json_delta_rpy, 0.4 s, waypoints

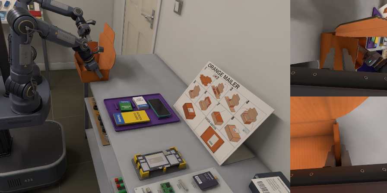R 467 -114 819, 50 3 -87, 6 -100 0, 9. L 457 151 907, 31 -66 -68, 4 -71 71, 17. Base. Camera 229 -1300 1479, 35 76 -54, 93 -34 12

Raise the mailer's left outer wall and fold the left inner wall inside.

{"right": {"position": {"x": 0.0, "y": 0.4, "z": 0.0}, "rotation": {"roll": -0.1, "pitch": 0.0, "yaw": -0.1}, "grip": 0.00}, "left": {"position": {"x": 1.2, "y": -34.0, "z": -19.6}, "rotation": {"roll": 3.3, "pitch": -4.9, "yaw": 4.4}, "grip": 0.52}, "base": {"forward": 0.1, "left": 0.4, "turn_left": 0.0}}
